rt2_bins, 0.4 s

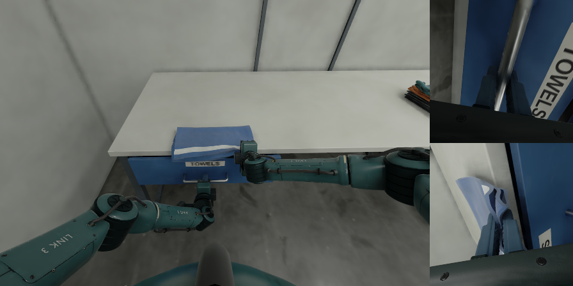R 623 -107 836, 86 3 -51, -51 0 -86, 7. L 600 41 691, 96 0 -29, 29 1 96, 14. Base. Head 0 42. Camera 113 0 1334, 74 0 -67, 0 -100 0

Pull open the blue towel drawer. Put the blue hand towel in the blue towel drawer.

0 128 128 129 129 137 128 245 125 128 128 128 128 128 246 128 128 128 128 128
